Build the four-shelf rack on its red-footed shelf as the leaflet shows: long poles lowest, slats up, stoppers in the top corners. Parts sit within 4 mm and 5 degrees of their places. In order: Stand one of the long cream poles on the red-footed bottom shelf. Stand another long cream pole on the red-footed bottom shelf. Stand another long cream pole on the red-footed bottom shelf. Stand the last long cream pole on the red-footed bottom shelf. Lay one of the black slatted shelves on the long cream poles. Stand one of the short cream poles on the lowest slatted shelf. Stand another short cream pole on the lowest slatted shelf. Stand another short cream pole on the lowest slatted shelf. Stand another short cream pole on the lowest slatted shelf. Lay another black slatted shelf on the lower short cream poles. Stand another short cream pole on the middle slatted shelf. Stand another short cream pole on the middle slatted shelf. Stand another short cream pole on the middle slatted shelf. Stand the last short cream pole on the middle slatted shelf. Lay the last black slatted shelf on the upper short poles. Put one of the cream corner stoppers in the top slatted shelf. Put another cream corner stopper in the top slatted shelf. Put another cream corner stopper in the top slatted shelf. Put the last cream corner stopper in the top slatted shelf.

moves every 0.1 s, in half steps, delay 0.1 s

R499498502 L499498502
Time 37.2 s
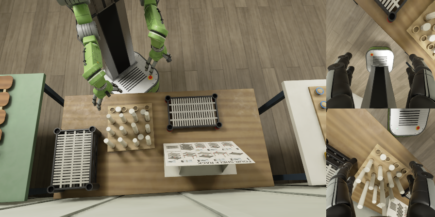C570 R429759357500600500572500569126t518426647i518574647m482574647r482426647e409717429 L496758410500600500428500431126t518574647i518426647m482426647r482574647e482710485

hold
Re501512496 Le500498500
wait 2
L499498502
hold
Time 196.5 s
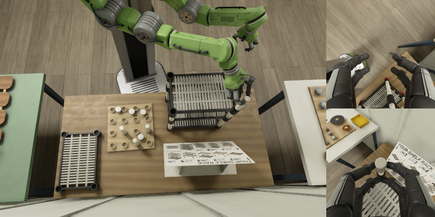C570 R586705335549576457434500425019t518484646i518519646m482506642r482494642e486669395 L613737430518596520574500433052t518534647i518466646m482466646r482534647e534699449

R497522503i502476490
R500526503i502476490
R500526503i502476490
R497518503i502476490
R496508504i502476490
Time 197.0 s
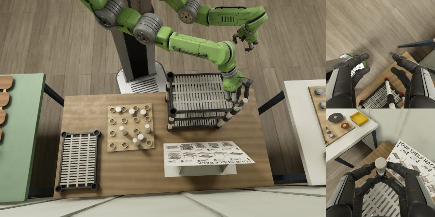C570 R586712336549576457434500425019t518484646i518519646m482506642r482494642e486671396 L613737430518596520574500433052t518534647i518466646m482466646r482534647e534699449

Ri502476490
Ri502476490
Ri502476490
Rt500508497i501487496m500495498r500505498
Rt499500500i500499500m500499500r500501500
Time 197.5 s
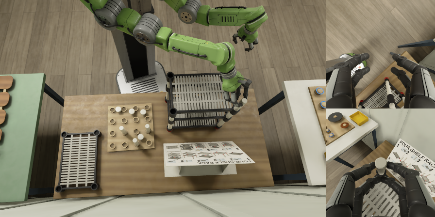C570 R586712336549576457434500425019t518484647i518519646m482506643r482494642e486672396 L613737430518596520574500433052t518534647i518466646m482466646r482534647e534699449

R497500500t500499500i500501500m500501500r500499500
Rt500499500i500502500m500501500r500498500
Rt500498500i500502500m500502500r500498500
Rt500498500i500502500m500503500r500497500
R497486503t500492500i500508500m500513502r500487502
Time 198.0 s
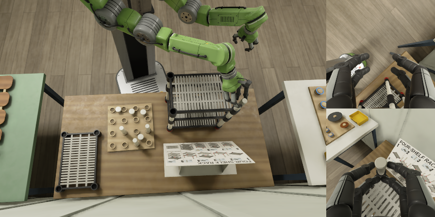C570 R586712336549576457434500425025t518481647i518522647m482508643r482492643e486672396 L613737430518596520574500433052t518534647i518466646m482466646r482534647e534699449

R497466503t500487500i500513500m500520503r500480503
R496452501t500484500i500517500m500525503r500476503
R493454501i500511500r500482502
R475466499i500505500m500512501r500489501
R448478496r500494500
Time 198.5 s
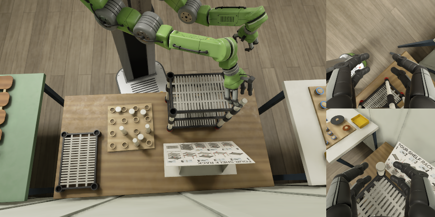C570 R586704336549576457434500425058t518464647i518538647m482533646r482467646e486669396 L613737430518596520574500433052t518534647i518466646m482466646r482534647e534699449

R420490492500502500500i500499500r500497500
R400498491500508500500
R389504491501512501500t500505500i500495500m500495500r500505500
R386510491500518503500i500495500r500505500
R387518492500522503500t500506500i500495500m500495500r500505500
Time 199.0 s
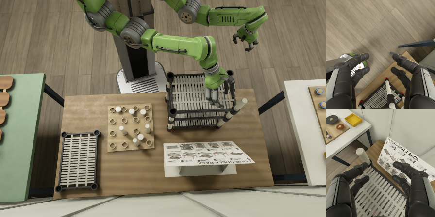C570 R563702334547576455430501429054t518465647i518535647m482535647r482465647e472679398 L613737430518596520574500433052t518534647i518466646m482466646r482534647e534699449

R390524492501524501500t500505500i500494500m500495500r500505500
R391528494501526501500t500504499i500495499m500495499
R390532492501530501500t500512497i500483496m500483496r500517496
R391536494501532501500t500502499i500497499m500497499r500502499
R391538494500532503500t500499501i500501501m500502501r500499501
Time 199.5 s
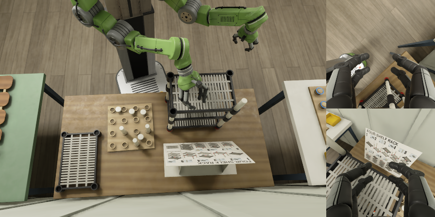C570 R535709332535576446416501446031t518476645i518523645m482523645r482477645e455691404 L613737430518596520574500433052t518534647i518466646m482466646r482534647e534699449

R394544494500532503500m500507502
R396548493500534503500
R398552493501534501500t500499500r500499500
R400554494501534501500
R400558494500532503500
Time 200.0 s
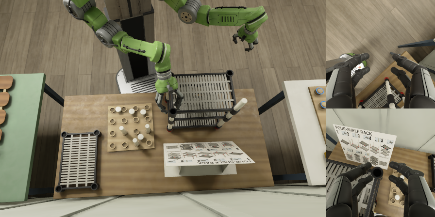C570 R506722330517577438403501475040t518472647i518528647m482528647r482472647e438700413 L613737430518596520574500433052t518534647i518466646m482466646r482534647e534699449

R403560494499530501500
R405564494499530501500
R407566496499528501500
R411568495499526501500
R411570495500524500500
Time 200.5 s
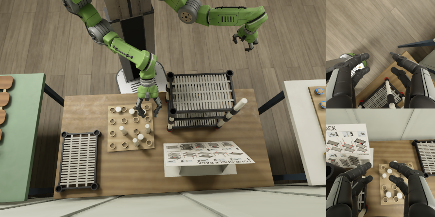C570 R481739328500576436400500500040t518472647i518528647m482528647r482472647e427706421 L613737430518596520574500433052t518534647i518466646m482466646r482534647e534699449

R414574495500520500500
R417574495499516501500
R418578496499512501500
R418578496
R422582498
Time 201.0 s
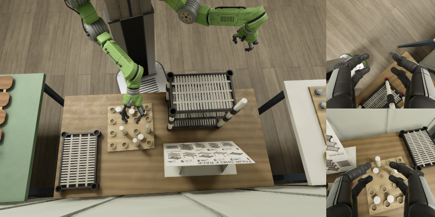C570 R462757326492577436401500512040t518472647i518528647m482528647r482472647e421709427 L613737430518596520574500433052t518534647i518466646m482466646r482534647e534699449

R428582498
R439576499
R455560501
R473538500497500500500
hold
